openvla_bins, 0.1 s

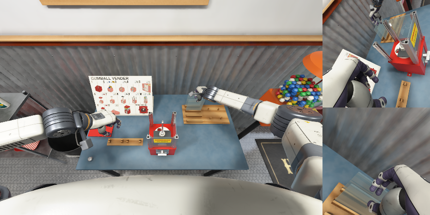R 246 -61 883, 0 51 86, -1 -86 51, 17, tips 15 30 124, 24 63 125, 6 63 125, -10 40 66, -21 39 59. L -214 99 578, 0 56 83, -70 59 -40, 20, tips 15 -23 124, 15 -71 125, 6 -44 74, -10 -40 66, -21 -39 59. Base. Head 0 56. Camera 863, 0 -56 -83

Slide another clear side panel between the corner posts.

128 130 131 128 128 128 46 128 128 128 128 128 128 128 128 128 128 128 128 128 128 128 128 128 128 128 128 128 53 128 128 128 128 128 128 128 128 128 128 128 128 128 128 128 128 128 128 128 128
